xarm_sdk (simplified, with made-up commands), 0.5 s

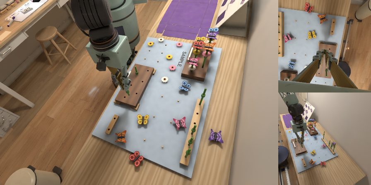R 708 171 987, 1 2 -100, -33 -94 -2, 7. Base. Camera 1092 349 1531, -53 -17 -83, -7 99 -15
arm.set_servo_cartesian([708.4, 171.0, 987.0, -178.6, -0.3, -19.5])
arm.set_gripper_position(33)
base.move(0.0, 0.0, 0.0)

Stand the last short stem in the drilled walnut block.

arm.set_servo_cartesian([696.8, 140.6, 955.0, -179.9, 0.0, -19.5])
arm.set_gripper_position(32)
base.move(-0.1, -0.1, 0.0)
